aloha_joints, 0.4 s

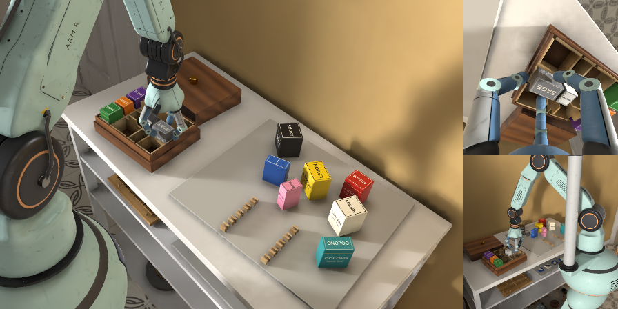R joints -26 40 114 0 21 -71, 402 209 78, 0 4 -100, -12 99 4, 48, tips 0 -31 146, 28 16 146, -29 17 146. Torso joints 322. Base. Camera -69 -485 824, 51 49 -71, 73 -68 5
[-0.453, 0.702, 1.988, 0.007, 0.372, -1.243, 0.34, 0.000, -0.031, 0.146, 0.028, 0.016, 0.146, -0.029, 0.017, 0.146, 0.322, 0.000, 0.000, 0.000]

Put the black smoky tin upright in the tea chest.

[-0.436, 0.644, 1.988, 0.009, 0.429, -1.236, 0.50, 0.000, -0.047, 0.147, 0.041, 0.024, 0.146, -0.042, 0.024, 0.146, 0.322, 0.000, 0.000, 0.000]
